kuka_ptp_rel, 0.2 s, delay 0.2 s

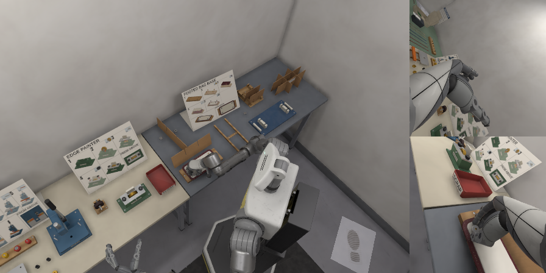R joints 11 37 -51 126 2 -78 52, 474 -152 45, 0 -2 -100, 98 21 0, 19, tips 15 31 134, 26 67 135, 7 66 135, -11 47 60. L joints -20 56 29 134 64 -18 103, 507 450 489, 56 -81 17, -82 -57 2, 104, tips 9 10 133, 25 -112 135, 7 -113 135, -11 -113 131. Torso joints 808. Base. Camera 146 596 1735, 19 -51 -84, -91 -41 4

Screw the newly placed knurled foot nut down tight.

R: PTP_REL {A1 12.91, A2 7.58, A3 -9.27, A4 -2.85, A5 25.23, A6 12.59, A7 -26.55}
R: GRIP(24.6)
R: SET_middle({middle_x 0.0, middle_y 2.3, middle_z -0.1})
R: SET_ring({ring_x 0.0, ring_y -1.1, ring_z 5.0})
